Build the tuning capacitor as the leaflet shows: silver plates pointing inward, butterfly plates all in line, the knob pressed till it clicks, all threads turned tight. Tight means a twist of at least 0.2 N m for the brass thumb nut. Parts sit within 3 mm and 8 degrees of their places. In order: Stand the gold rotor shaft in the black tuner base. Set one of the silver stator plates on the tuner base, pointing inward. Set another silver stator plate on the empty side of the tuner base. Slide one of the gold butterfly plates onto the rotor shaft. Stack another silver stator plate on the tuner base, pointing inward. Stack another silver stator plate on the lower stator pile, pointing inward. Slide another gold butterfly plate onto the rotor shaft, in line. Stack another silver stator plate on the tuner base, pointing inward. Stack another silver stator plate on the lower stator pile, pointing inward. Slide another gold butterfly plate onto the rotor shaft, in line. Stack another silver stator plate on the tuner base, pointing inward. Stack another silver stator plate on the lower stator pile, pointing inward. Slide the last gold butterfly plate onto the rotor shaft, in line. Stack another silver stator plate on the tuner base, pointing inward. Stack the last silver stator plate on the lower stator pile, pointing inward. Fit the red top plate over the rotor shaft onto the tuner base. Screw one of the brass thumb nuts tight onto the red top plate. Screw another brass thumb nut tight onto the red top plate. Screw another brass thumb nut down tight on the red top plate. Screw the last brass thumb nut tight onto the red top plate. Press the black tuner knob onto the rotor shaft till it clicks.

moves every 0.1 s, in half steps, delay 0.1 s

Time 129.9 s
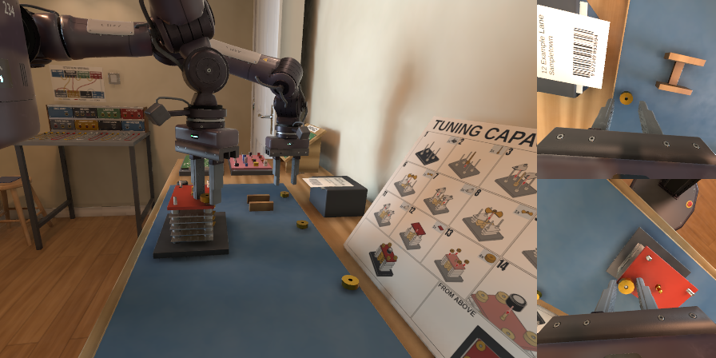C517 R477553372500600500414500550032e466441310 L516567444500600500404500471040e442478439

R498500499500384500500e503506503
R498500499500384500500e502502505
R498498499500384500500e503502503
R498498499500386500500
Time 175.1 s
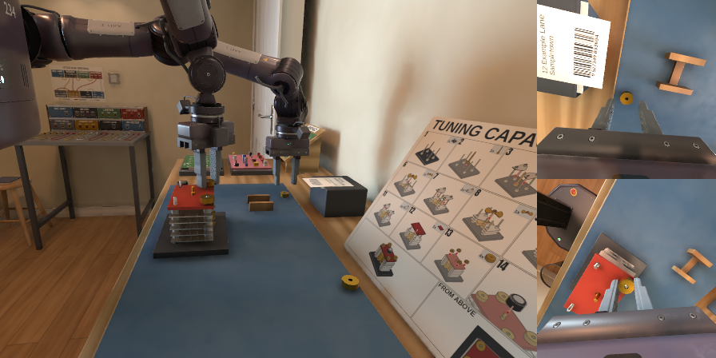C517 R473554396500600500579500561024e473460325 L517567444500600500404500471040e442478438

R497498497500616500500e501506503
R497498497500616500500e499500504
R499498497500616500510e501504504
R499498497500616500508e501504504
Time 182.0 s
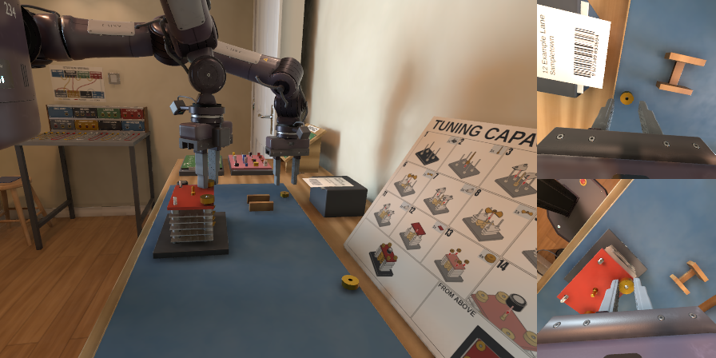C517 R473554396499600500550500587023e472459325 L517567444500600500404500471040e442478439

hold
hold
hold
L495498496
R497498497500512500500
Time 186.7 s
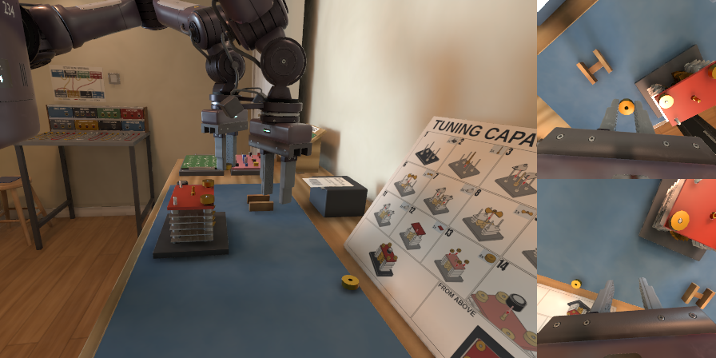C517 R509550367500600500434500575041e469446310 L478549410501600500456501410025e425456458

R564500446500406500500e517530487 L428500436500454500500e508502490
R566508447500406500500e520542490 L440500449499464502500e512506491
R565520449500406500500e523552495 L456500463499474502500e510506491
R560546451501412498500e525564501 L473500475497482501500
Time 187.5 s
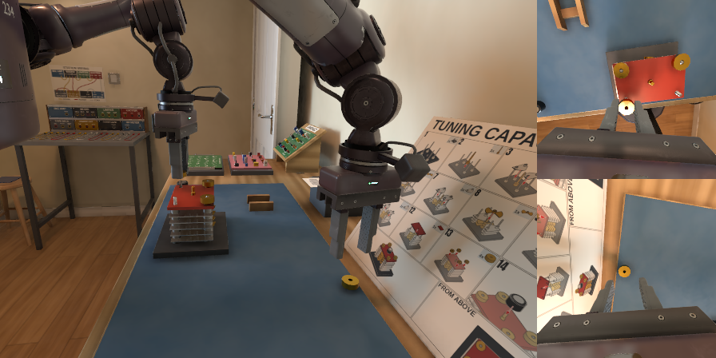C517 R536564345499600500410499457041e477467305 L459549393500600500495500400025e427455455

R496506501501498498500
R496498501
hold
hold
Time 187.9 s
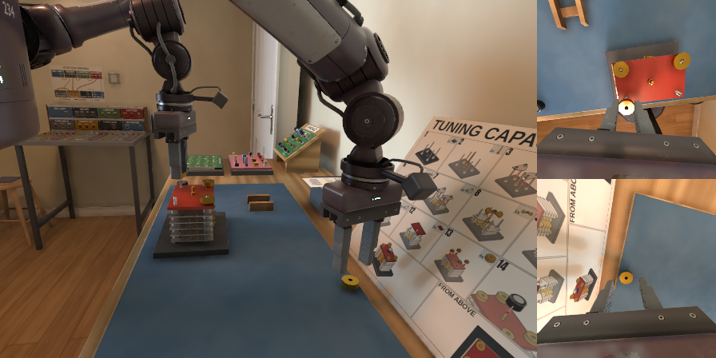C517 R537567345500600500412500453041e478469306 L458549393500600500495500400025e427455455

hold
L499498502
R495496502 L501500504
hold
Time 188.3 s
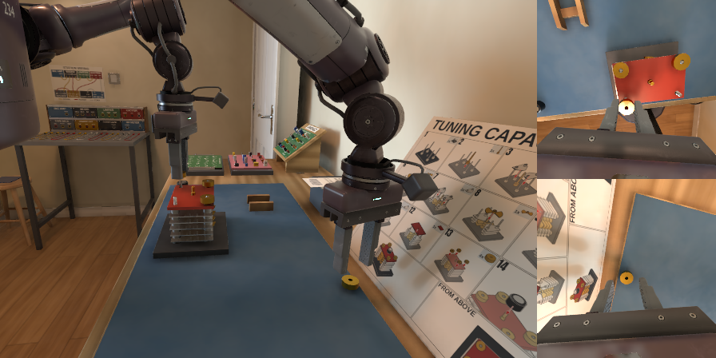C517 R537567345500600500412500453041e478469306 L459549393500600500495500400025e427455455

hold
hold
hold
L498502499
L498504499
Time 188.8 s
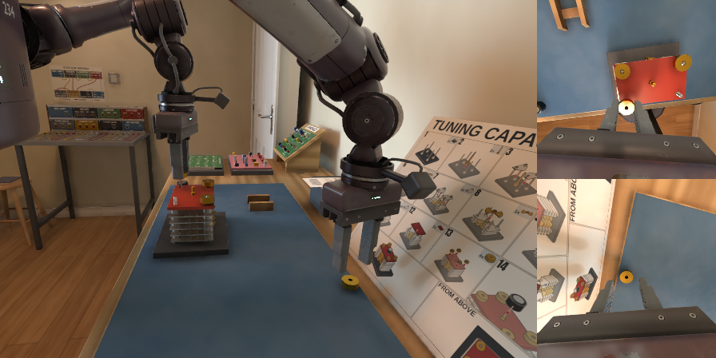C517 R537567345500600500412500453041e478469306 L459549393500600500495500400025e427456455

L498506499
L498508499
L498508499
L497510501
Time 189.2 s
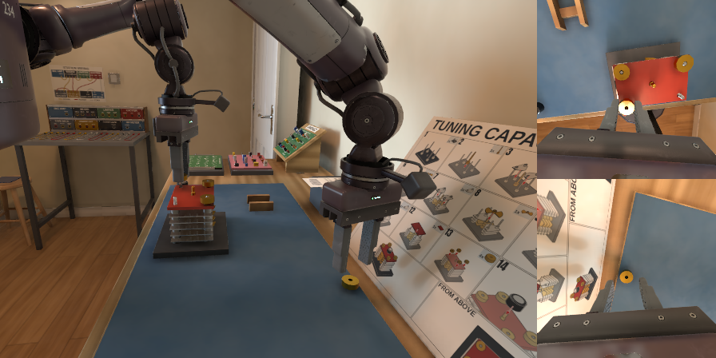C517 R537567345500600500412500453041e478469306 L459551393500600500495500400025e427456455

L497510501
L498508499
L498504499
hold
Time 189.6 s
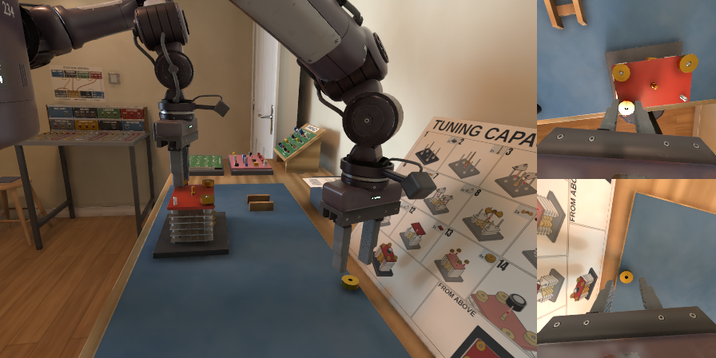C517 R537567345500600500412500453041e478469306 L459553393500600500495500400025e428458455

hold
L498502499500548500500
L498502499500598500500e499484491
L498502499500616500500
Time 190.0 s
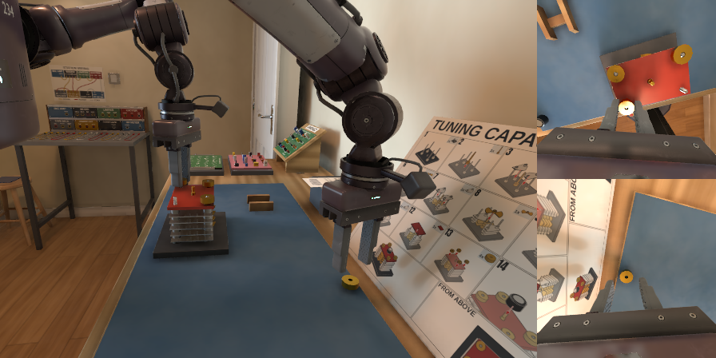C517 R537567345500600500412500453041e478469306 L459553393500600500471500404025e428457455

L498502499500618500500e496476488
L498502499500616500500
L497502501500616500500
L497502501500616500500e496478488
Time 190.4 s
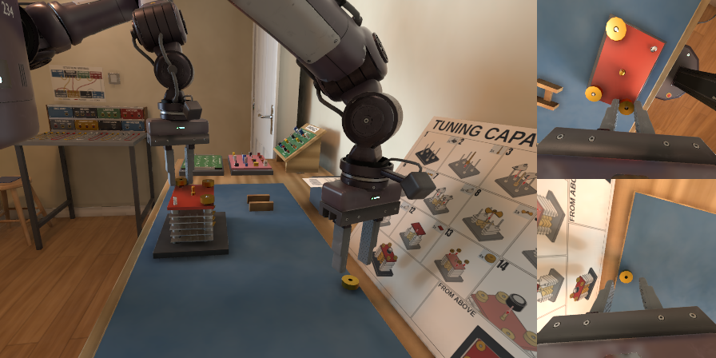C517 R537567345500600500412500453041e478469306 L459553393500600500408500462025e427452453

L497502501500616500500
L497502501500618500500e495476483
L497502501500618500500
L497502501500618500500e496476482
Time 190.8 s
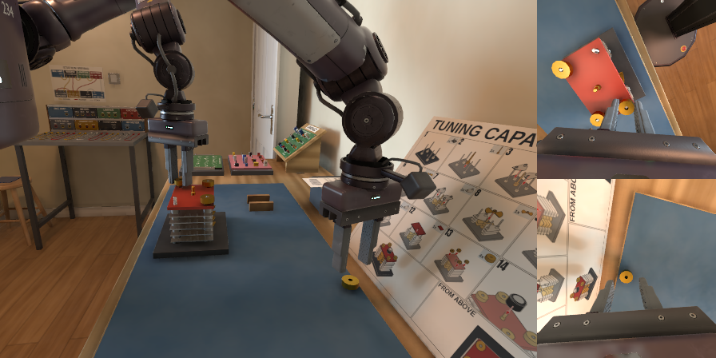C517 R537567345500600500412500453041e478469306 L459553393500600500412500548025e425447450

L499502502500618500500
L499502502500616500500e495476479
L499502502500616500500
L499502502500616500500
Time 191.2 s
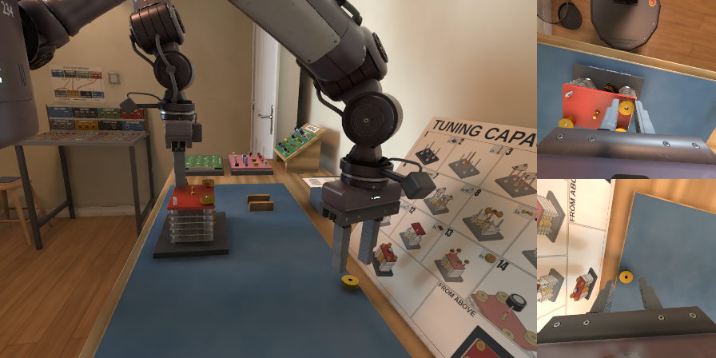C517 R537567345500600500412500453041e478469306 L459553393499600500492500600025e423440445

L499502502500618500500e495476473
L499502502500618500500
L499502502500616500500e499490485
L500502500498616499500
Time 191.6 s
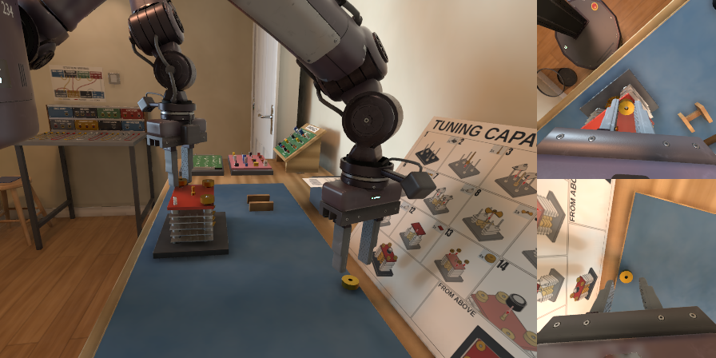C517 R537567345500600500412500453041e478469306 L459553393499600500564500576025e422436440

L500502500498618499500e503502497
L500502500500618500500e507504498
L500502500500616500500e506506500
L500502500500616500500
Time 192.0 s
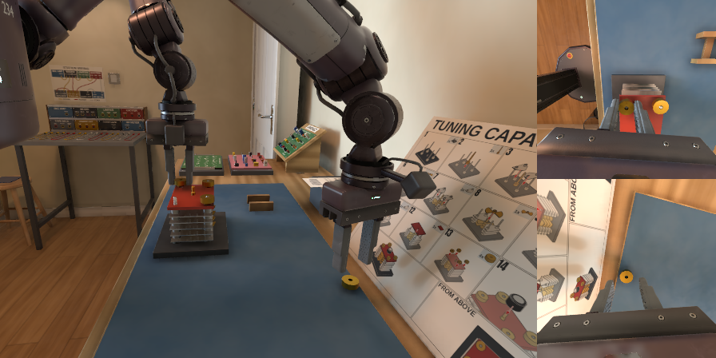C517 R537567345500600500412500453041e478469306 L459553394500600501600500498025e422435439

L500502500500616500510e504504499
L500502500500618500508
L500502500500600500500
L498502499500518500500
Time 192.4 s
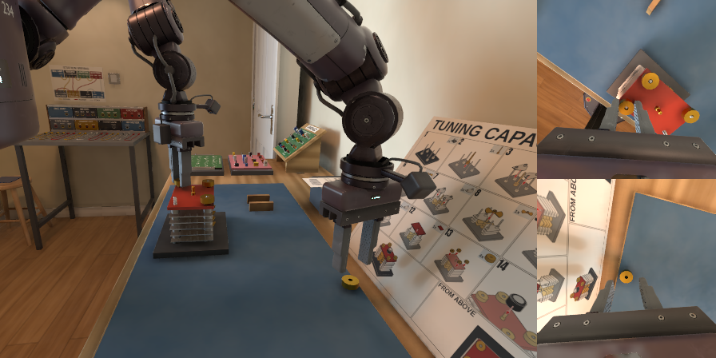C517 R537567345500600500412500453041e478469306 L459553393500600501563500423025e422434438

L498498499500432500500
L497496501500392500500
L495498502500384500500
L496500501500384500500e511526523
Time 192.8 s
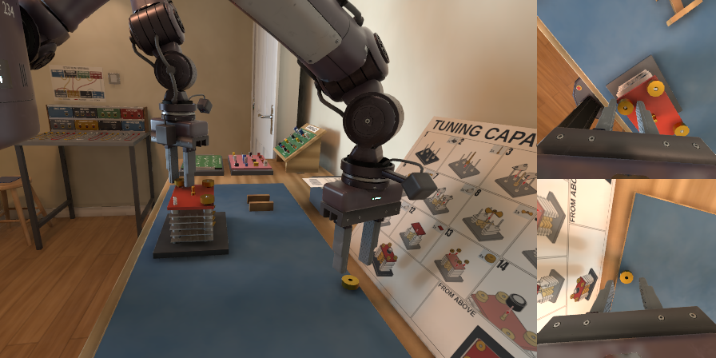C517 R537567345500600500412500453041e478469306 L459553393500600501592501462033e423436441

L498500499500386500500
L498498499500384500500
L496498501500384500500e508524520
L497500501501384498500
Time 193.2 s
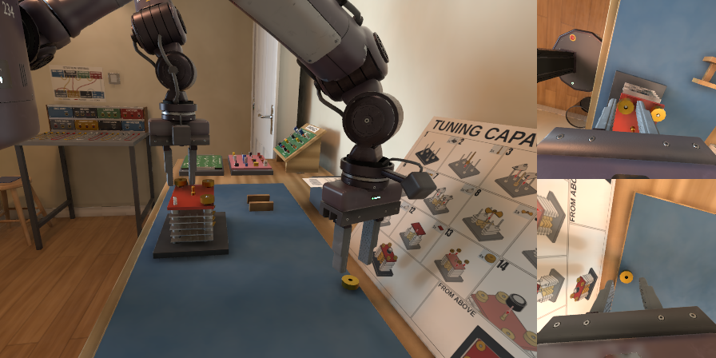C517 R537567345500600500412500453041e478469306 L459553393499600500588501548033e425442446

L498500499501386498500
L498498499500386500500
L497498501500384500500e506524513
L497500501500384500500
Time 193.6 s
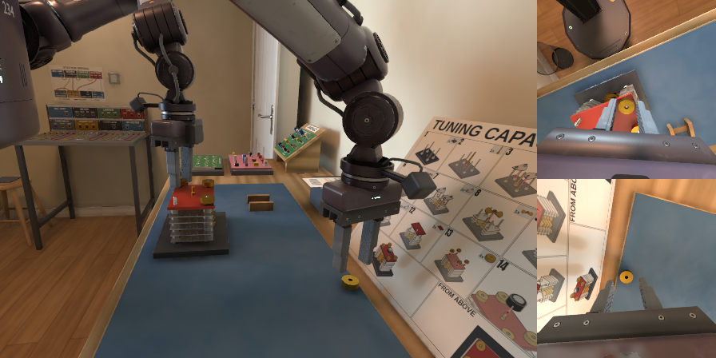C517 R537567345500600500412500453041e478469306 L459553393500600500519500598033e426448451

L496500499500384500500
L497500501500384500500e507524511
L497498501500384500500
L498498499500384500500
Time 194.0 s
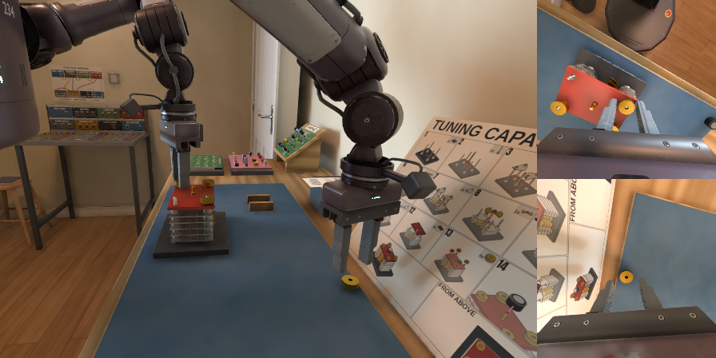C517 R537567345500600500412500453041e478469306 L459553393500600499436501577033e427453454

L498500499500386500500e506522506
L498500499500386500500
L497498501500384500500e503504499
L497500501500384500500e501496496
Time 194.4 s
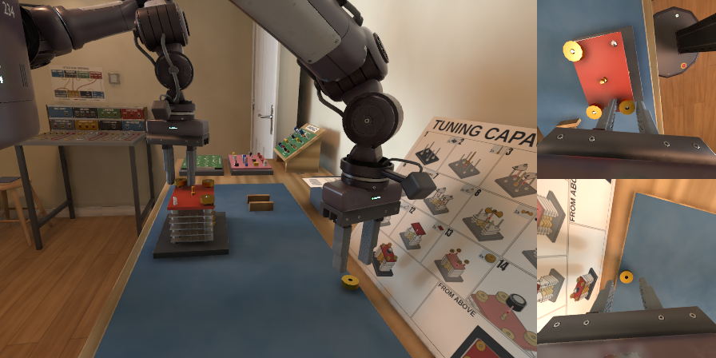C517 R537567345500600500412500453041e478469306 L459553393500600499400500499033e428458456

L498498499500384500500
L496500499500384500500e503500497
L497500501500384500468e502494494
L497500501500384500500
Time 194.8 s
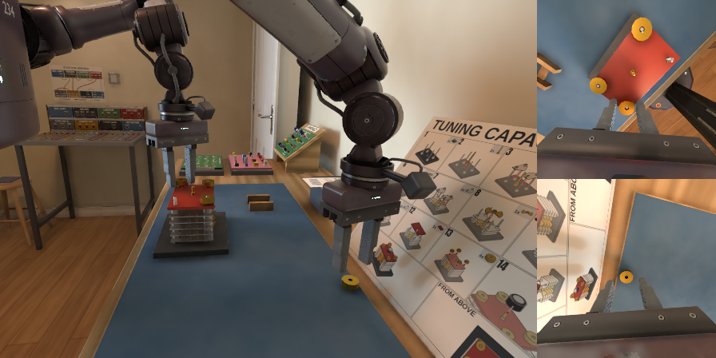C517 R537567345500600500412500453041e478469306 L459553393501600500438501422033e428458455

L498500499500394500500
L497500501500434500500
Le500500500
L497500501500496500500
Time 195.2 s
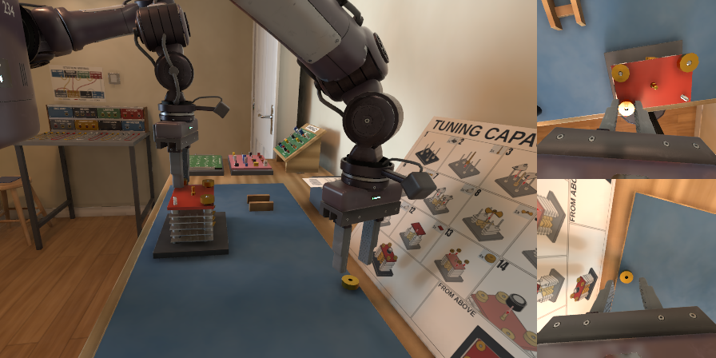C517 R537567345500600500412500453041e478469306 L459553393500600501495501400025e429461456

hold
hold
hold
L497498501500550500500
L497498501500600500500e496482494
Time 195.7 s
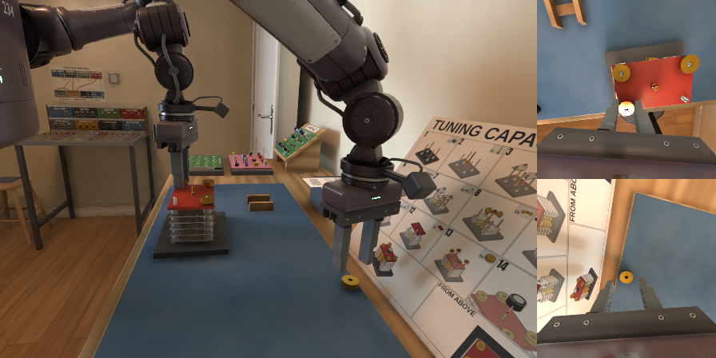C517 R537567345500600500412500453041e478469306 L459553393500600501480501402025e429459456

L497498501500614500500
L497498501500614500500
L497498501500616500500e497480490
L497498501500616500500
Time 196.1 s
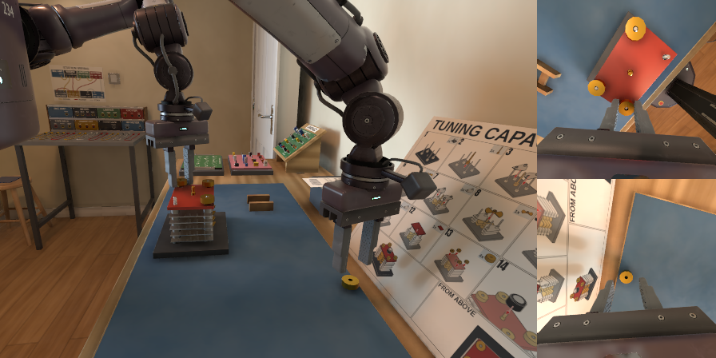C517 R537567345500600500412500453041e478469306 L459553393501600500418501443025e428456455

L497498501500616500500e496474488
L499498502500616500500
L499498502500616500500
R497500501 L499498502500616500500e495476483
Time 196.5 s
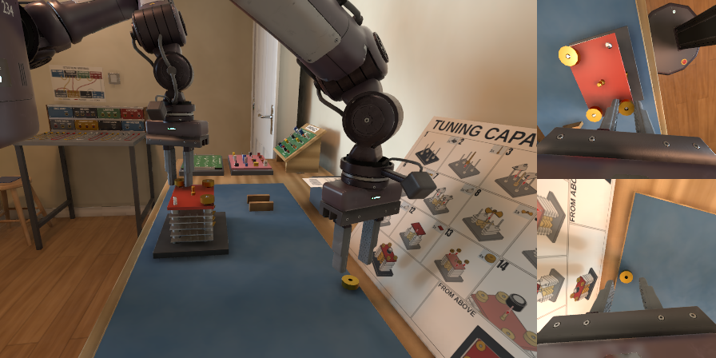C517 R537567345500600500412500453041e478469306 L459553393500600500404501528025e427451452

L499498502500616500500
L499498502500616500500e494474481
L501498503500616500500
L501498503501616498500
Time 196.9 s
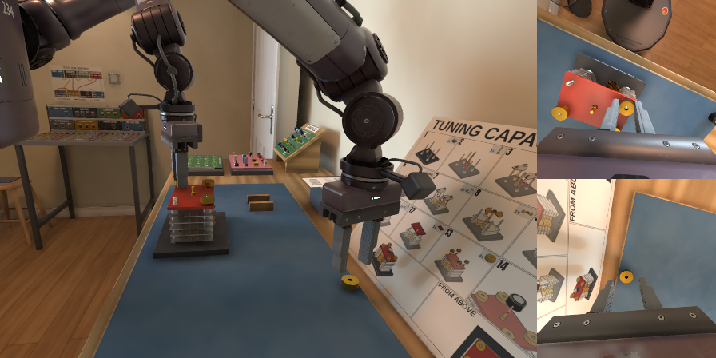C517 R537567346500600500412500453041e478469306 L459554393499600499461501592025e425445449

L502498501501616498500e494474475
L502498501501616498500
L500498500501614498500
L500498500501616498500e495474473
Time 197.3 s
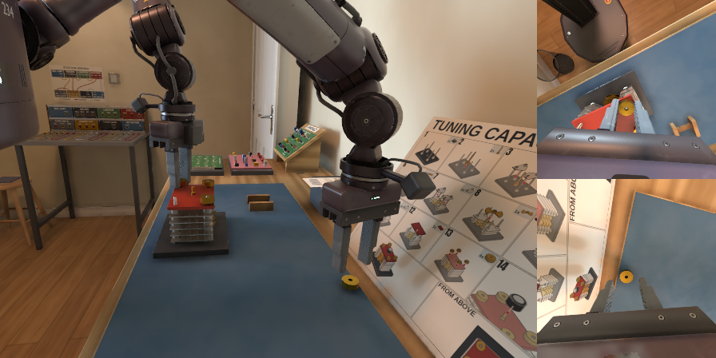C517 R537567346500600500412500453041e478469306 L459554393499600500547501589025e424440444

L500498500498616499500
L500498500498616499500e499490485
L501498498498616499500
L501498498498616499500e501502496
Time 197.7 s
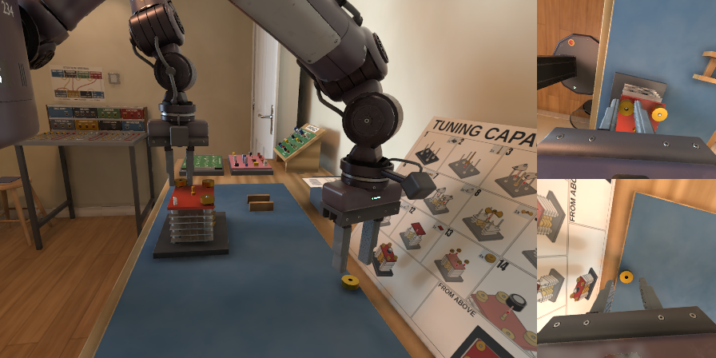C517 R537567345500600500412500453041e478469306 L459554394499600501598501520025e422435440

L499498497498616499500
L498498499498616499510e504504501
L498498499500616500508
L498498499500600500500
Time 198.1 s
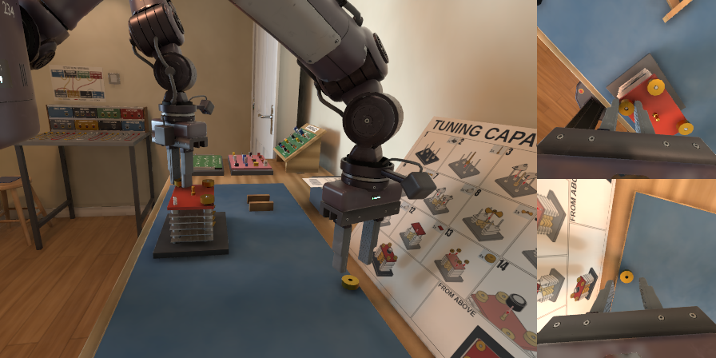C517 R537567345500600500412500453041e478469306 L459554394500600501577501437025e422434439

L496498499500516500500
L496498501500430500500
L497500501500392500500
L499500502500384500500
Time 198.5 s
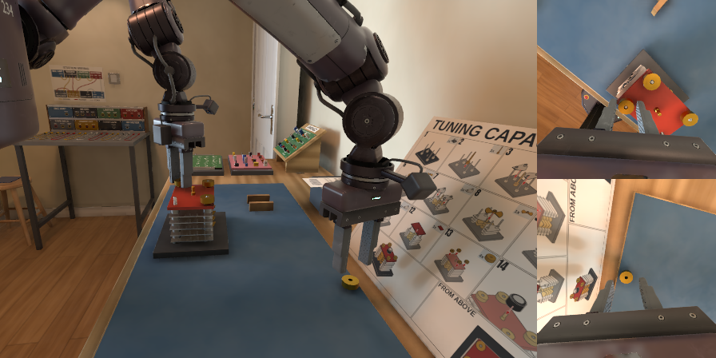C517 R537567345500600500412500453041e478469306 L459553393500600501587501451033e423436440

L497498501500384500500
L496498501500384500500
L496500501501384498500e508526520
L498500499501384498500
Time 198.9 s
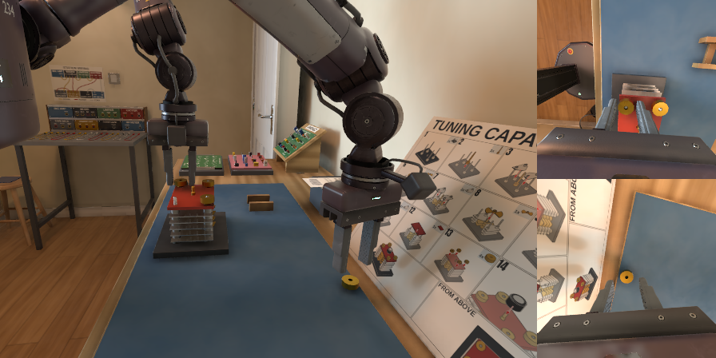C517 R537567345500600500412500453041e478469306 L459553393499600500596501527033e424441445

L498498499500384500500
L497498501500386500500
L497500501500386500500e508524513
L498500499500384500500
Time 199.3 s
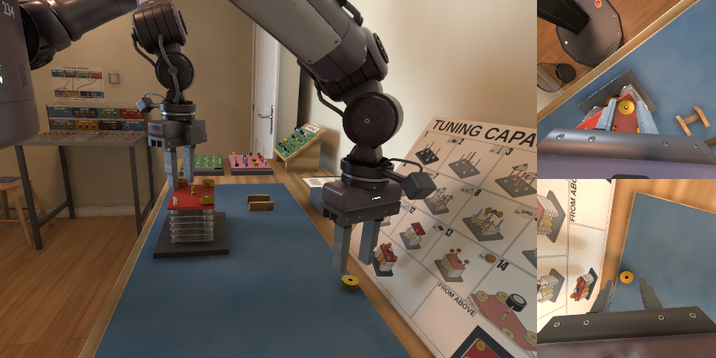C517 R537567345500600500412500453041e478469306 L459553393499600500540500591033e426447450

L498498499500384500500
L498498499500384500500e506524513
L497500501500384500500
L497500501500384500500
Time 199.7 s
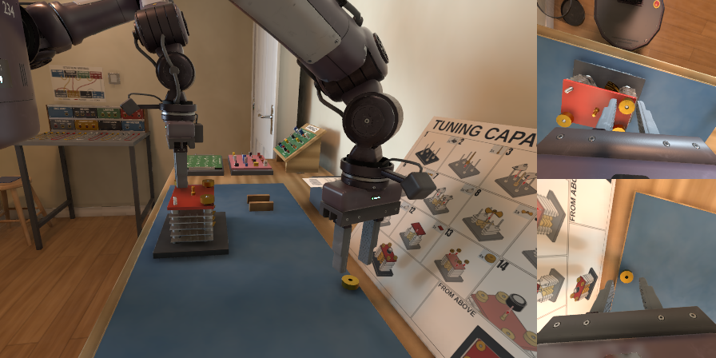C517 R537567346500600500412500453041e478469306 L459553393500600499454500589033e427452453

L498498499500384500500e506522506
L498498499500384500500
L496500499500384500500
L496500501500384500500e503504497
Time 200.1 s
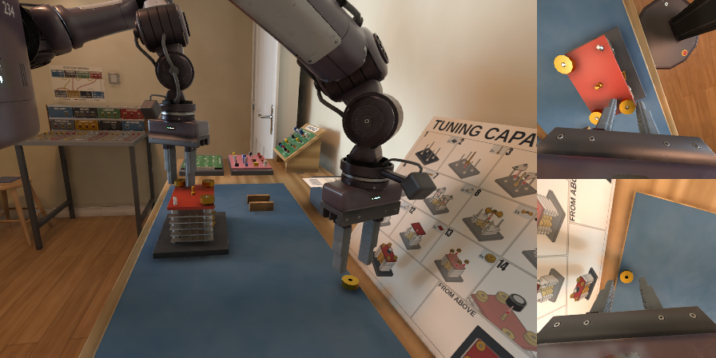C517 R537567345500600500412500453041e478469306 L459553393500600499400501510033e428459456

L497498501500386500500e500492494
L498498499500386500500
L498500499500384500500e504500495
L499500502499384502468e502494494
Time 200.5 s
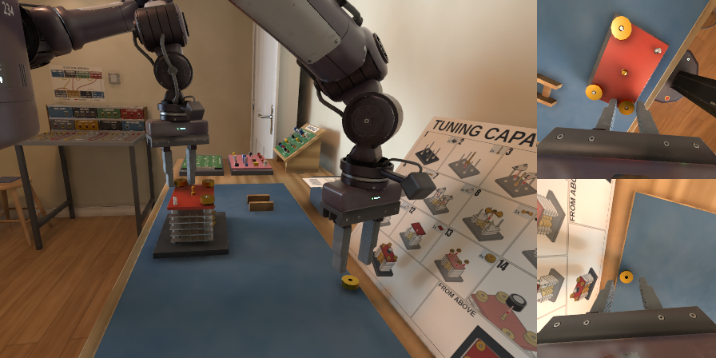C517 R537567345500600500412500453041e478469306 L459553393501600500422501438033e428459456

L497498501500384500500
L496500501500392500500
L496500501500434500500
L497500501500478500500
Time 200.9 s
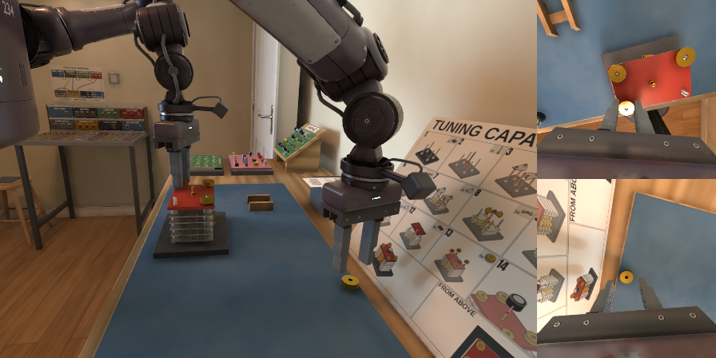C517 R537567345500600500412500453041e478469306 L459553393501600500491500400024e429460456

L497500501500496500500
hold
hold
hold
L497500501500550500500e498486493
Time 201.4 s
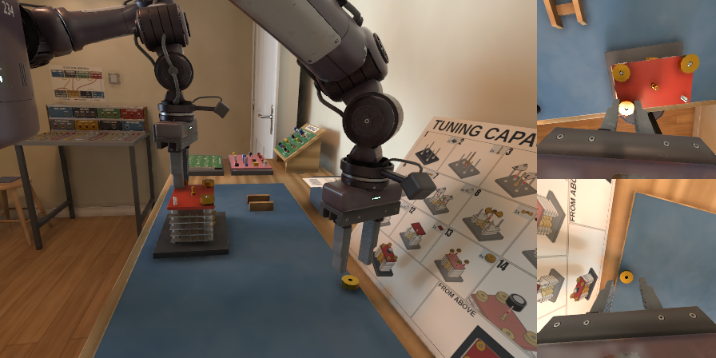C517 R537567345500600500412500453041e478469306 L459553393501600500496500400023e429461456

L497500501500598500500
L497500501500614500500
L497500501500616500500e497478490
L497500501500616500500
